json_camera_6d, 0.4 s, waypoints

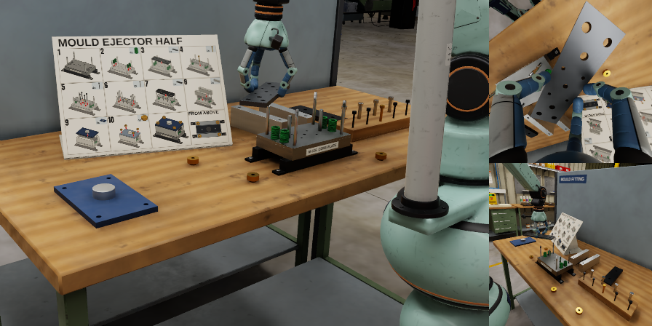R 40 -166 1259, -7 94 35, -94 -17 28, 49, tips 0 -43 147, 15 23 143, -14 23 142. Base. Camera 1380, 4 -94 -35
{"arm": {"position": [0.040, -0.166, 1.259], "rotation": [-0.320, 0.308, -0.896, -0.945, -0.173, 0.278], "gripper": 0.049, "thumb": [0.000, -0.043, 0.147], "index": [0.015, 0.023, 0.143], "middle": [-0.014, 0.023, 0.142]}, "base": [0.000, 0.000, 0.000]}

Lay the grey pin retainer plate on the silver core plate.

{"arm": {"position": [0.136, -0.192, 1.357], "rotation": [-0.725, 0.204, -0.658, -0.685, -0.308, 0.660], "gripper": 0.034, "thumb": [0.000, -0.001, 0.131], "index": [0.015, -0.008, 0.135], "middle": [-0.014, -0.010, 0.133]}, "base": [0.000, 0.000, 0.000]}
